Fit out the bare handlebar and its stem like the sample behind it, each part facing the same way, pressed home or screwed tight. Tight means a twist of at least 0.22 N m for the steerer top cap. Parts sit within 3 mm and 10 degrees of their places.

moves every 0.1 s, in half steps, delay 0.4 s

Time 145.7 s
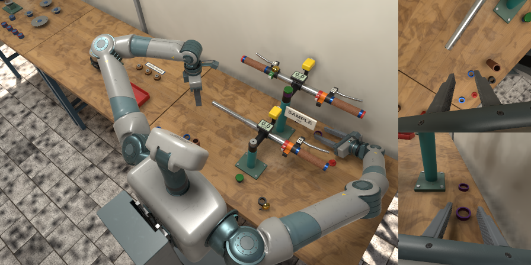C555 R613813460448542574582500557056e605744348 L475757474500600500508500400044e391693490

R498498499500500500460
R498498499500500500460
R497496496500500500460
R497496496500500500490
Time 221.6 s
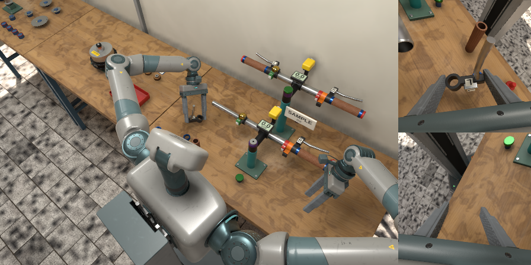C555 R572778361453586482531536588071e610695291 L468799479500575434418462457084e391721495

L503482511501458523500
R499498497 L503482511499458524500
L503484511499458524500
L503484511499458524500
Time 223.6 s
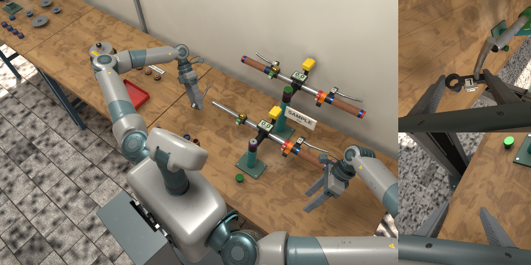C555 R572778361453586482531536588071e610694292 L472787490524578442546438436084e381717491

L508486511488458519500e500496500
L508486511485458519500e500496500
L511488510485458519500e501494498
L511488510485458519500e500504500
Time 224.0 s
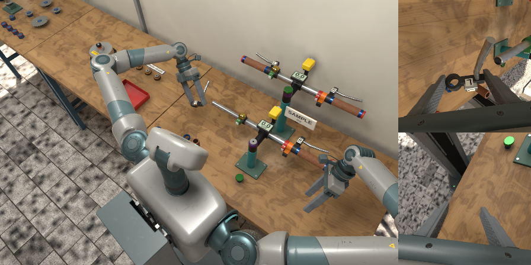C555 R572778361453586482531536588071e610694292 L474785492529577444568442455084e380716490

L513486509485458519500e498506499
L511484508485458519500
L511488508484458518500
L514488507484458518500
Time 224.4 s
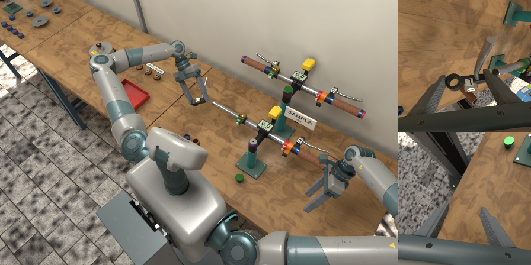C555 R571778361453586482531536588071e610694292 L475783494534576445583448479084e379716490

L515488506482458518500
L518488505482458518500
L519488503480460517500
L520488501480460517500
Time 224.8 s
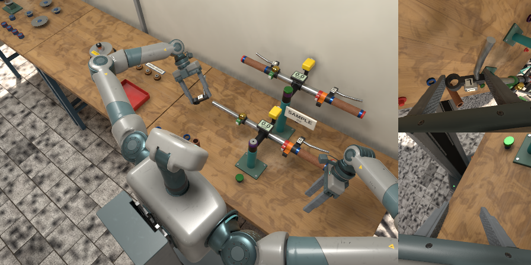C555 R572778361453586482531536588071e610694292 L477781496539576447590457505084e378717489

L519490499480460517500
L521490495480460517500
L522492493478460516500
L522492489478460516500
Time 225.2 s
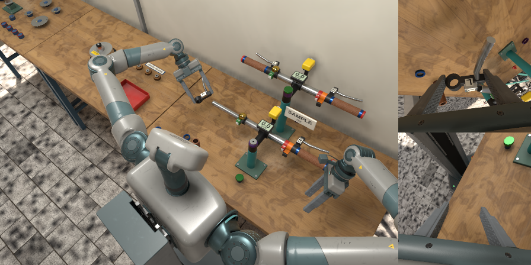C555 R572778361453586482531536588071e610694292 L480780498544574449590469532084e378716489

L522494489478462516500
L518494487480466512500
L515496488484472510500
L513496489487478507500
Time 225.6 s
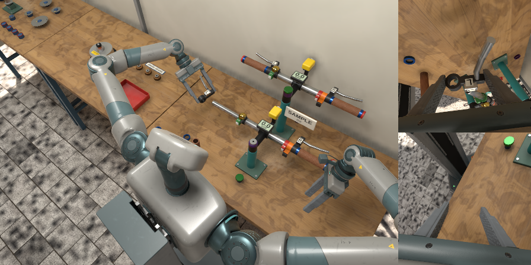C555 R572778361453586482531536588071e610694292 L484779497549572451581483556084e378716489

L509496491490484506500
hold
hold
hold
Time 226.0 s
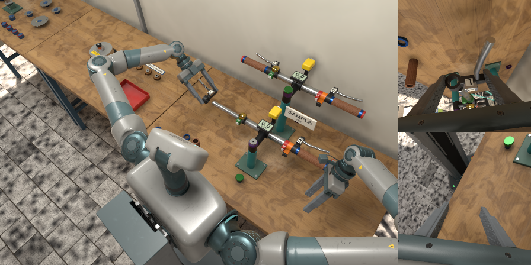C555 R572778361453586482531536588071e610694292 L487778496553570453569496572084e377717489

hold
L510498489
L518498482
L522498480
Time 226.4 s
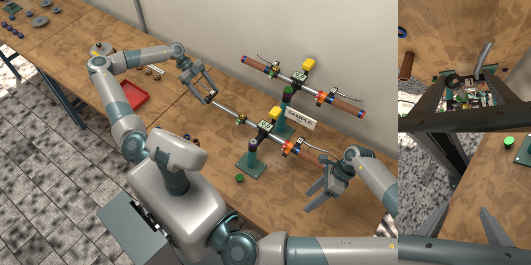C555 R572778361453586482531536588071e610694292 L488778495554570453566500576084e377717489

L519498481
L516496483
L513496484
L512496486
L511498488
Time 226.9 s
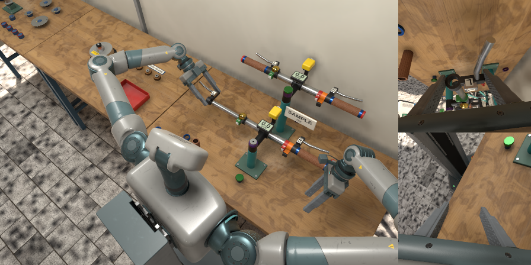C555 R572778361453586482531536588071e610694292 L491778493554570453566500576084e379716489

L507498490
hold
hold
hold
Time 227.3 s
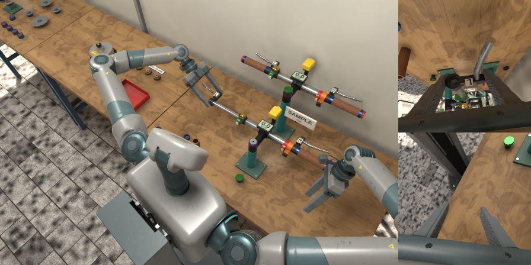C555 R572778361453586482531536588071e610694292 L494778491554570453566500575084e380716490

L520496479
L541496460
L561498444
L572498436
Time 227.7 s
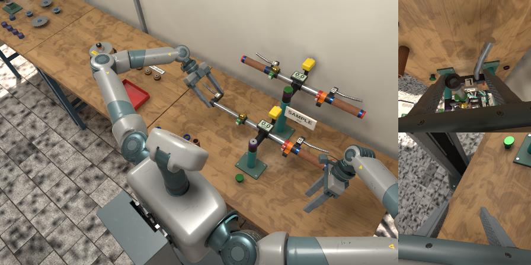C555 R572778361453586482531536588071e610694292 L494778490554570453566500575084e380716490

L574496432
L574496432500498500500
L570498435
L566498439
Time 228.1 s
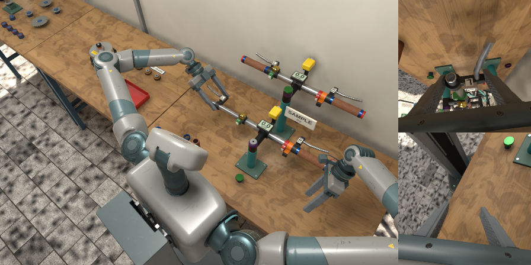C555 R572778361453586482531536588071e610694292 L503778483554570453566500575084e386714493

L554498449
L543496461
L532496469
L526496473
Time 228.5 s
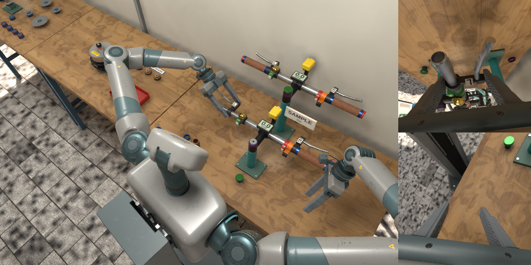C555 R572778361453586482531536588071e610694292 L516778472554570453565501576084e397710496

L528498472
L533498467
L533498467
hold
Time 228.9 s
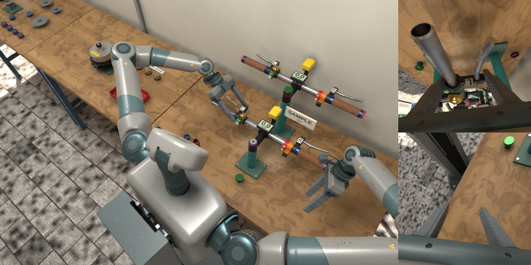C555 R571778361453586482531536588071e610694292 L521778468554571454565501576084e403708497

L530498468
hold
hold
hold
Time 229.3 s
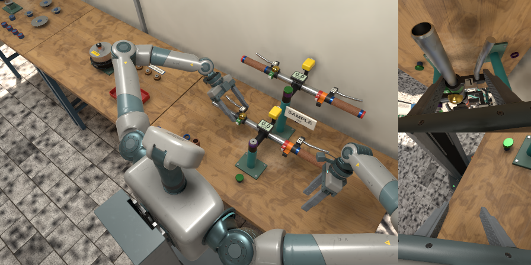C555 R570778362453586481531536588071e610694292 L521778468553571454565501576084e404707498

L520498479
L507498490
L499498497
L493498501
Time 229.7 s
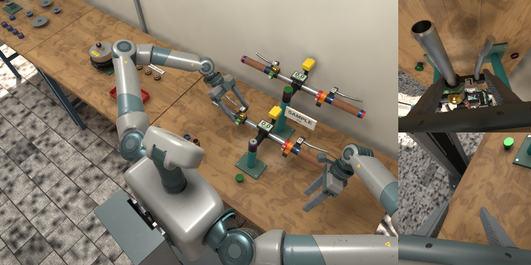C555 R571778361453586481531536588071e610695291 L521778467553572455565501576084e405707498

L495498502
hold
hold
hold
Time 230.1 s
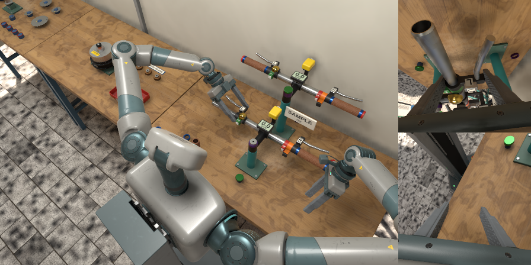C555 R572778360453586482532536588071e610694291 L521778467553572455565501576084e403708497

hold
hold
L494498503499502497510
L492498503499502497507
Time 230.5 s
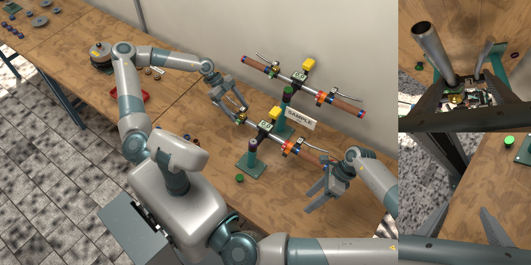C555 R572778360453586482532536588071e610694291 L521778467553571454565501576084e402709497

hold
hold
L492490503e498496499
L481472515e480490494
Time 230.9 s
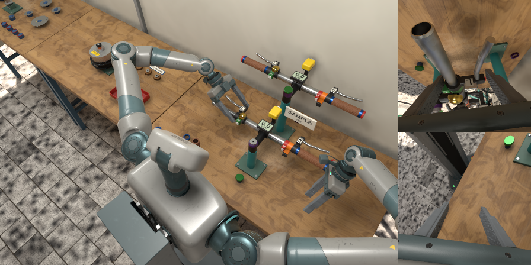C555 R572778360453586482531536588071e610694292 L520778468554571454565500576091e402709497

L468456526
L458444532
L443440531504506502480
L425440526509516505500
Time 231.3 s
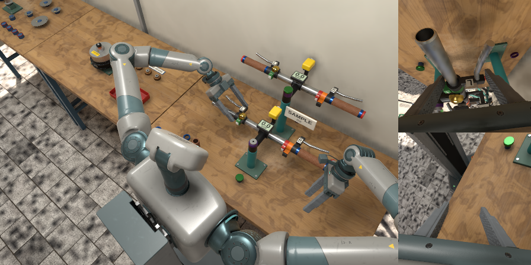C555 R572778361453586482531536588071e610694292 L519777469554570453565500576091e400709497

L402450514514526507464
L382468501516534508500
L369496492518538509500
L364524488516542508500
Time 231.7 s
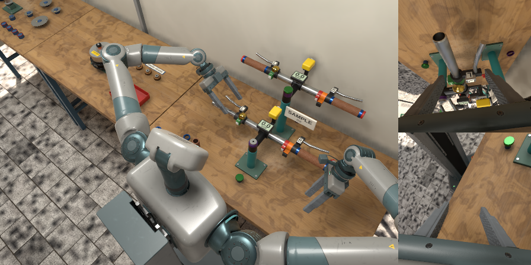C555 R572778360453586482531536588071e610694292 L510767475552572453568499574071e391708494

L368550485516544508500
L376570483513544509500
L387586484511544510500
L398598483507544508500
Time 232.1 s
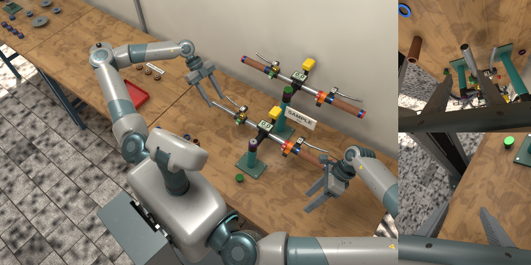C555 R572778360453586482531536588071e610694292 L489765475539578451581496558055e380711489

L409604484505542507500
L420606485503538506500
L432600487502532505500
L447588488500528504500
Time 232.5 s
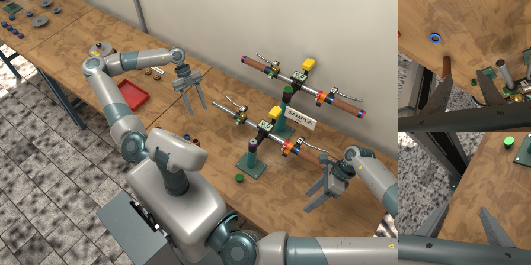C555 R572778360453586482531536588071e610694292 L470779472522583449594497535055e372717486

L464572488501522503500
L479554489501514503500
L487534491502508501500
L494518495
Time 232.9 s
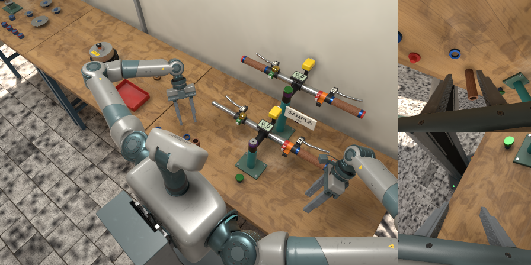C555 R572778361453586482531536588071e610694292 L457796470509584446599499515055e371721485

hold
hold
hold
hold
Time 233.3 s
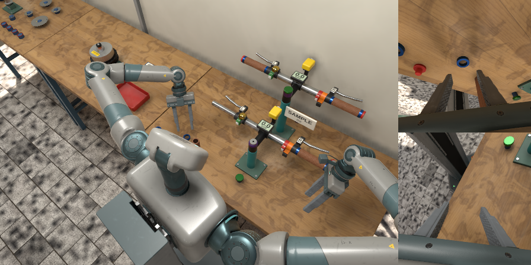C555 R572778361453586482531536588071e610694292 L455804469505584446600500508055e372722486

hold
L500520491
L500542482
L499554479
L499550481e515514510
Re501502503 L498538486500502500500e512514506
L499526488
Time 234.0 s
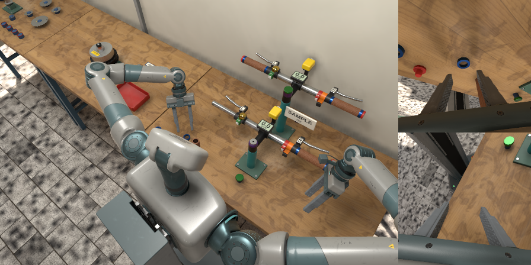C555 R572778360453586482531536588071e610694292 L455806468505584446600500508055e373723487

L499514493500500500500
hold
hold
L501498498500500500460
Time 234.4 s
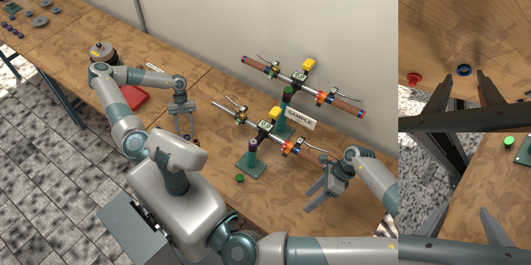C555 R572778361453586482531536588071e610694292 L455814465504584446600500508055e375725488

L499498497500500500460
L499498497500500500460
L499498497500500500466
hold
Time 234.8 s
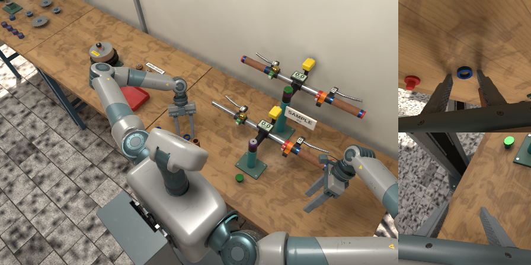C555 R572778361453586482531536588071e610694292 L455816465504584446600500508055e375725488

hold
L500476500
L500458500
L500448500500504496500
L501454498500510491500
L507462504499518481500
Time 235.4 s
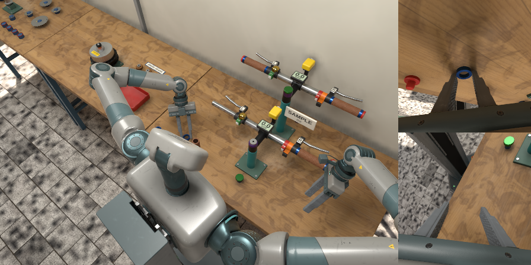C555 R572778361453586482531536588071e610694292 L455816465504584445600500508033e375725488

L511468508500524475500
L515472515499528468500
L517472516500530466500
L517474516501532464500
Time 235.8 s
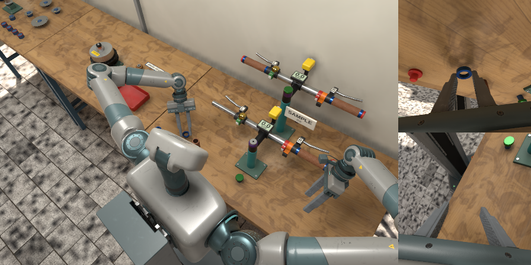C555 R571778360453586482531536588071e610694292 L455808465505584446600497505033e372724486

L518476516501532464500
L518476516502532465500
L518476516502532465500
L518476516503530463500
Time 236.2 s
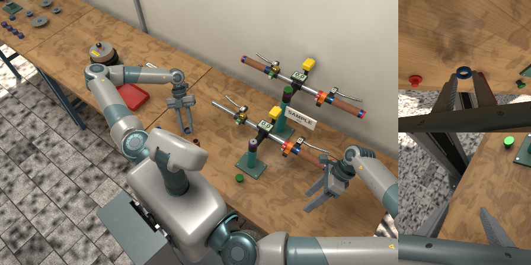C555 R572778361453586482531536588071e610694292 L458803468511582444597479488033e371724485

L517478516503530463500
L517478516506530463500
L518478516506530463500
L518478516506530463500
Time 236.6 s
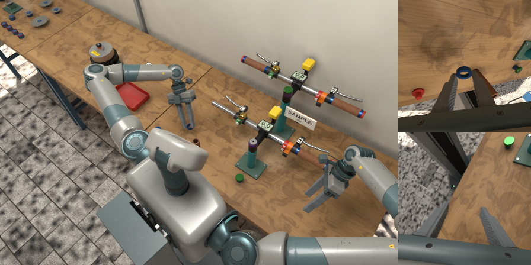C555 R572778361453586482531536588071e610694292 L461800471517580442586460470033e370724485

L519480515506530463500
L518480514508530463500
L518478514508528463500
L517478516509528462500
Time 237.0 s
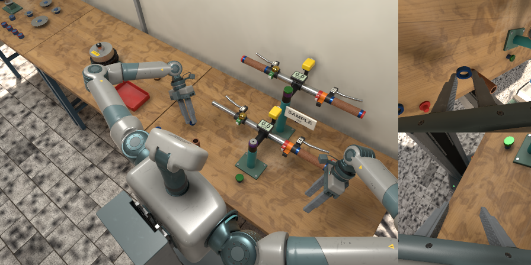C555 R571778361453586482531536588071e610694292 L464796474524577441569443454033e370724485

L518478516509528462500
L518480516511528463500
L519480515511526463500
L519478515511526463500
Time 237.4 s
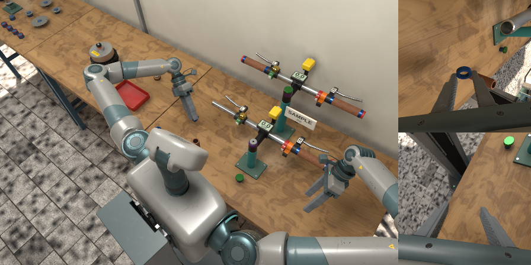C555 R572778361453586482531536588071e610694292 L467793477530573439546433442033e370725485

L519478515511526461500
L519478515513526462500
Re501500503 L519478515513526462500e512494506
L519478515513524462500
